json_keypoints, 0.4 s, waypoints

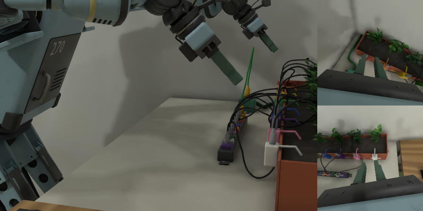R 617 -438 249, 66 8 -75, 12 -99 -1, 24. L 755 305 236, 66 8 -75, 12 -99 0, 24. Base. Camera 606 -1312 386, -15 96 -22, 99 15 0
{"right": {"points": [537.3, -447.8, 338.6, 613.9, -415.9, 249.3, 619.2, -459.3, 249.0]}, "left": {"points": [676.2, 294.8, 326.0, 757.8, 282.9, 236.2, 752.5, 326.3, 236.2]}, "base": [0.0, 0.0, 0.000]}

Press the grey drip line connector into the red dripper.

{"left": {"points": [695.3, 305.7, 244.0, 777.3, 294.3, 154.4, 771.8, 337.7, 154.6]}, "base": [-0.1, 0.0, 0.000]}
